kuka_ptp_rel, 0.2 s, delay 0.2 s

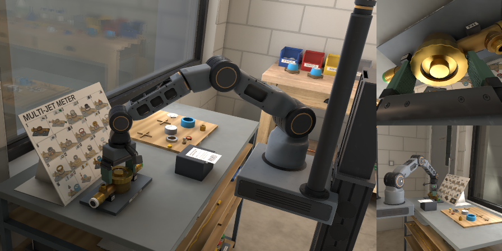R joints -36 56 67 0 57 -129, 531 341 72, 0 0 -100, 26 96 0, 90. Torso joints 523. Base. Camera -25 1240 694, 32 -87 -38, -92 -39 10

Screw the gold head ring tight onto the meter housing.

PTP_REL {A1 0.05, A2 -0.08, A3 0.17, A4 -0.02, A5 0.04, A6 6.40}
GRIP(77.0)
